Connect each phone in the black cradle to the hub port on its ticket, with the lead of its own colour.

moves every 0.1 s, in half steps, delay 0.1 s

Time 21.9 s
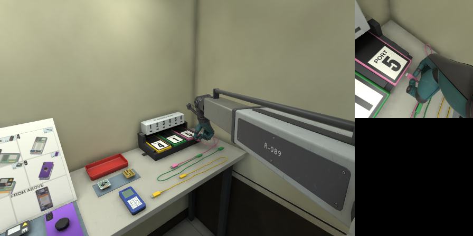C521 R525614463459590487569540560000t519535605i519557604m507534577r491530570l482531562e533555425

R500502506497502503500
R498502507
R497500506
hold
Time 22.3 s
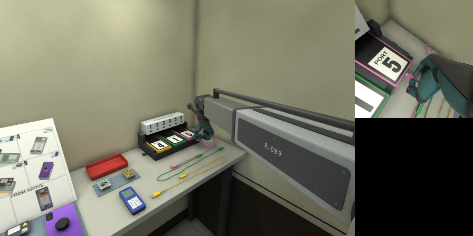C521 R525614464458590486569542559000t519535605i519557604m507534577r491530570l482531562e534556427

hold
R500500503
hold
hold
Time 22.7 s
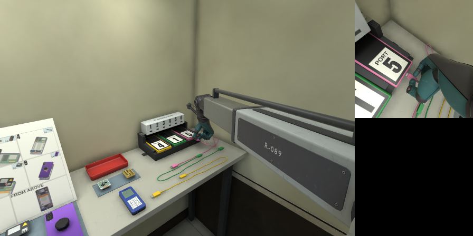C521 R524614464458590486569542559000t518535605i519557604m507534577r491530570l482531562e533555427

R499500501500502500500
hold
R499500501500502500500
R497500503500502500500t501502497r500500499l501500501
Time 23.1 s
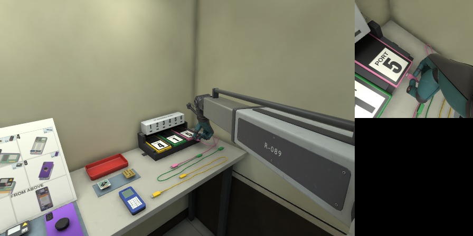C521 R524614464458590486569542559000t518535605i519557604m507534577r491530570l482531562e533555427

Rt501503497r500500498l501500500
Rm500499498r500500497l501500499
Rt501504496i501495497m500499497r500500496l501500498
Rt500504496i501494497m500499496r500499496l501500497
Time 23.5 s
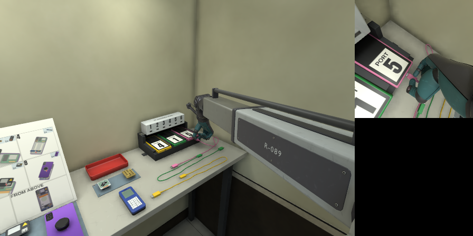C521 R524614464458590487570542558000t519535605i519557604m507533576r492530569l482531561e533555427

Rt500505496m500499496r500500496l501500497
R499502501497502500500i501493496m500500496r500500496
R497502503499504501500
Rm500500498r500500497l501500499
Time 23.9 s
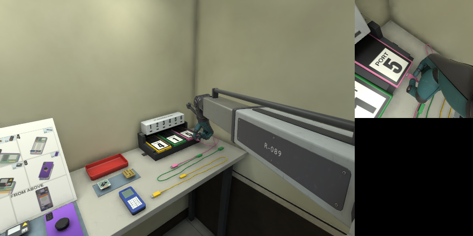C521 R524614464457589486570542557000t519535605i519557604m507533571r492529565l483531558e533555428

R497502506500502500500
hold
hold
hold
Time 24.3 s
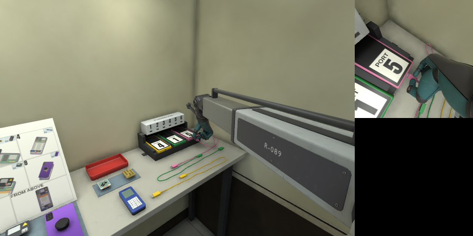C521 R524614464457589487571542556000t518535605i519557604m507532570r492529564l483531557e533556428

R499500501t501503498i501497498r500500499
R501500501t499500500i500500501r500500501l500500501
Rt500499500i500501500r499500500l500500501
Rr499500500l501500500
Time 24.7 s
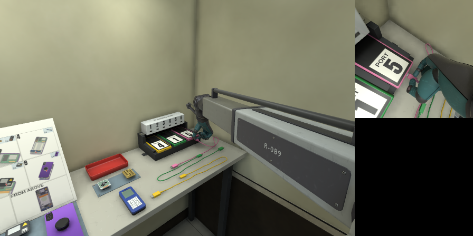C521 R524614465457589487571542556000t518535606i519557604m507532570r492529564l482531557e533556428

Rt500498500i500501500r500500499l500500499
Rt500498500i499502501
R500500500t500495500i499505501m500500501r501500500l500500501
Rt500493501i499509501m500500503r500501507l501500505
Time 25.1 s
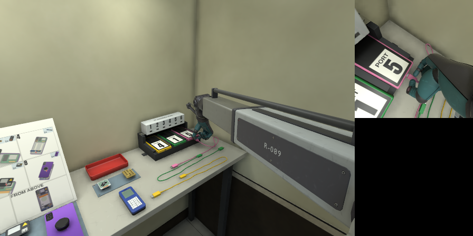C521 R524614465457589487571542556000t518532605i519560605m507532570r492529564l482531556e533556428

R500500500503502497500t500495500m499502511r499501506l500500509
R500500500506502495500t499499499m499501507l500500508
R499502499505500493500m499503509r499500506l500501508
R499502499505500493500m500503508r500500505
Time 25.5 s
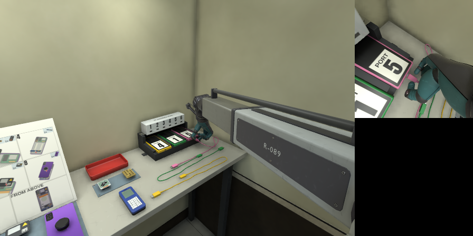C521 R524614464460591490573539557008t517528605i518567606m506534579r492530572l482531565e531556426

R500502500506500492500r500500505l500502505
R500500500507500493500r500501503l500501502
R500500500507502493500l500501502
R500502500506502492500m500500501
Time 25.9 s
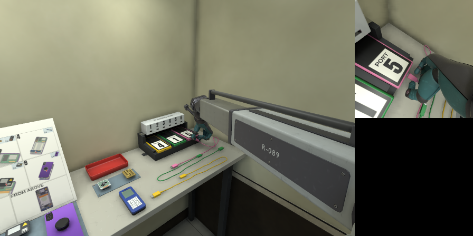C521 R524614464464593494575532558008t517529605i518567606m507536586r492531577l482532569e529557424

R500502500506500492500
R497502500507500493500
R499502499507502493500l501500501
R500502500506502492500
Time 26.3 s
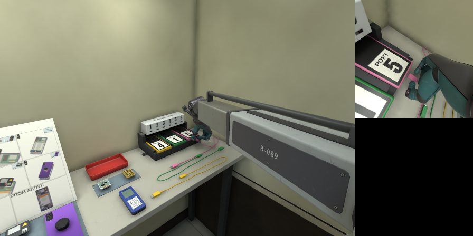C521 R524615464469595499576526559008t517529605i518567606m507536587r492531578l482532570e526558421

R500502500505500493500
R500502500505500493500
R500502500506500492500
R499502499507502493500
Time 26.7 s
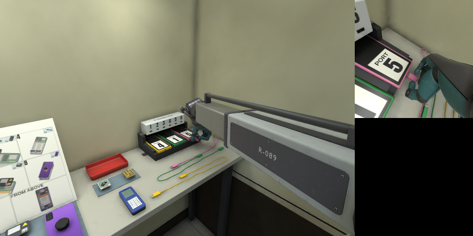C521 R524615464474597503578519560008t517529605i518567606m507536587r492531578l482532570e524559419

R499502499507502493500
R500502500506500492500
R500502500506500492500
R500500500507500493500
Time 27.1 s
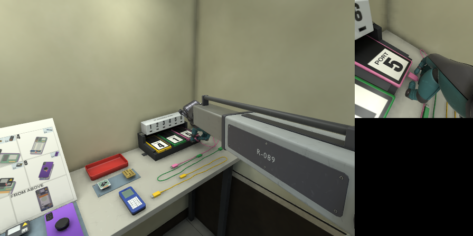C521 R524615464480598508579511560008t517529605i518567606m507536587r492531578l482532570e521561417

R500500500507502493500
R499502499505502493500
hold
hold
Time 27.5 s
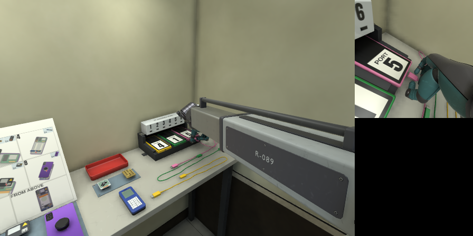C521 R524615464484598512580506560008t517529605i518567606m507536587r492531578l482532570e519562415

hold
R501500501t500503499i500496499
Rt500505499i500495499
Ri500495499
Ri501495499
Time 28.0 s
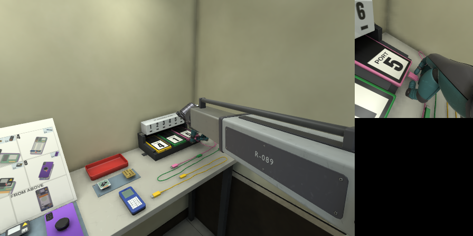C521 R524616464484598512580505560002t517532604i518563605m507536587r492531578l482532570e519562415

Ri501495499
Rt501501500i501495499
Rt501502500i499500500
Rt501505497i501494496m500500498r500500498l500500499
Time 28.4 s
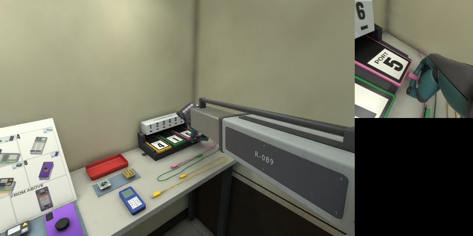C521 R524616464484598512580506560000t518533604i519559604m507536587r492531578l482532570e519562415

Rt501512493i503488492m500498496r500499496l501499497
Rt502517489i504482487m500498496l502499496
Rm500498496r500499496l502499496
Rt502519489i504482488m500498496r500499496l502500496
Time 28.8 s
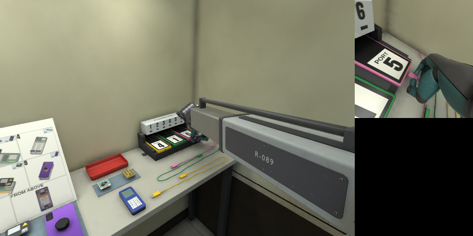C521 R524616464484598512580506560000t518536603i519557603m507534583r492530575l483531566e519562415

Ri504483488m500498496r500499496l501499496
R499500501m500499496r500499496l501499496
R497500503499502501500m500499496r500499496l501499496
R497500503500504503500m500499496r500499496
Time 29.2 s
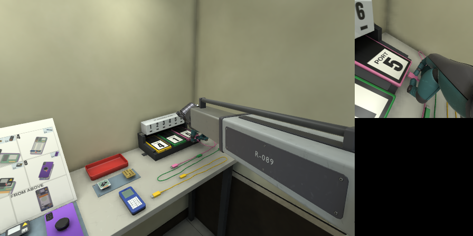C521 R524615464484598512580506560000t518536604i519558603m507533578r492529571l484530562e519562415

R496500504500504503500m500499496r500499496
R496500504499504501500m500499496r500499496l500501499
R495500507
R494500508500502500500i504482487m500500497r500500497l500501499
